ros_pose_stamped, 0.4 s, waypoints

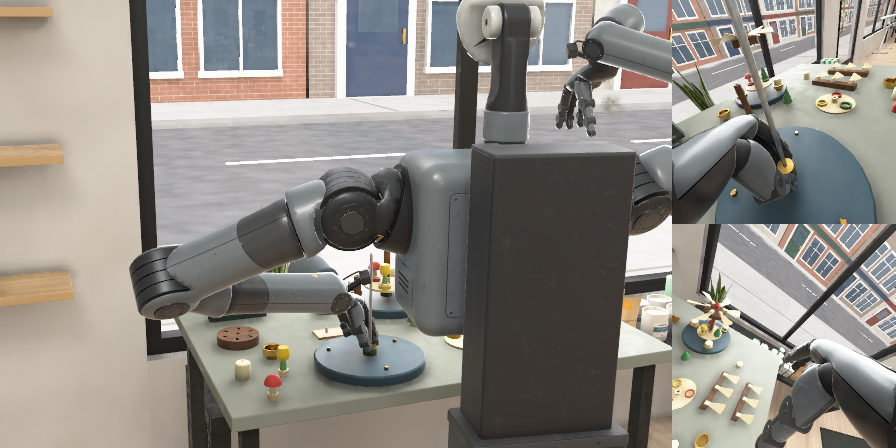R 492 -322 454, 0 0 -100, 100 0 0, 96, tips 17 -13 122, 29 106 123, 6 107 125, -18 107 121. L 431 109 44, -12 -40 -91, -95 30 -1, 18, tips 17 -28 123, 25 -62 124, 6 -63 124, -13 -40 64. Base. Camera -1096 447 670, 96 -17 -24, -17 -98 1
right_pose: {position: {x: 0.4917, y: -0.3223, z: 0.4545}, orientation: {x: 0.708, y: 0.706, z: 0.000, w: 0.000}}
right_gripper: {position: 0.0960}
right_thumb: {thumb_x: 0.0168, thumb_y: -0.0127, thumb_z: 0.1219}
right_index: {index_x: 0.0291, index_y: 0.1060, index_z: 0.1235}
right_middle: {middle_x: 0.0056, middle_y: 0.1069, middle_z: 0.1246}
right_ring: {ring_x: -0.0180, ring_y: 0.1068, ring_z: 0.1211}
left_pose: {position: {x: 0.4306, y: 0.1092, z: 0.0442}, orientation: {x: 0.576, y: -0.789, z: 0.131, w: 0.170}}
left_gripper: {position: 0.0185}
left_thumb: {thumb_x: 0.0165, thumb_y: -0.0277, thumb_z: 0.1227}
left_index: {index_x: 0.0249, index_y: -0.0621, index_z: 0.1242}
left_middle: {middle_x: 0.0056, middle_y: -0.0631, middle_z: 0.1240}
left_ring: {ring_x: -0.0132, ring_y: -0.0405, ring_z: 0.0644}
base: {forward: 0.0000, left: 0.0000, turn_left: 0.000}

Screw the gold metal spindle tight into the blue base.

right_pose: {position: {x: 0.4922, y: -0.3229, z: 0.4540}, orientation: {x: 0.708, y: 0.706, z: 0.000, w: 0.000}}
right_thumb: {thumb_x: 0.0168, thumb_y: -0.0126, thumb_z: 0.1220}
left_pose: {position: {x: 0.4305, y: 0.1086, z: 0.0444}, orientation: {x: 0.374, y: -0.902, z: 0.088, w: 0.198}}
left_gripper: {position: 0.0028}
left_thumb: {thumb_x: 0.0211, thumb_y: -0.0597, thumb_z: 0.1102}
left_index: {index_x: 0.0239, index_y: -0.0448, index_z: 0.1177}
left_middle: {middle_x: 0.0056, middle_y: -0.0457, middle_z: 0.1158}
left_ring: {ring_x: -0.0132, ring_y: -0.0405, ring_z: 0.0601}
base: {forward: -0.0001, left: 0.0000, turn_left: 0.000}
